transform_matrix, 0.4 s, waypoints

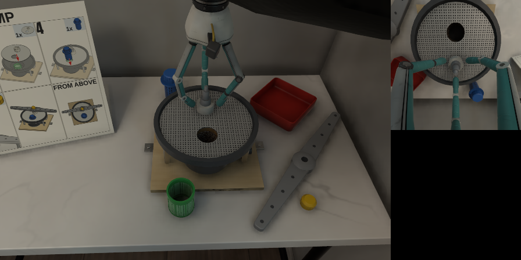R 538 -296 130, 0 0 -100, 49 87 0, 52, tips 0 -32 199, 28 16 199, -29 16 199. Base. Camera 66 -258 560, 66 -3 -75, -2 -100 1
matrix: -0.872 0.490 0.000 0.538 0.490 0.872 -0.001 -0.296 0.000 -0.001 -1.000 0.130; gripper: 0.052; thumb: 0.000 -0.032 0.199; index: 0.028 0.016 0.199; middle: -0.029 0.016 0.199
base: 0.000 0.000 0.000

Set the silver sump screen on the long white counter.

matrix: -0.872 0.489 -0.002 0.537 0.489 0.872 -0.001 -0.297 0.001 -0.002 -1.000 0.106
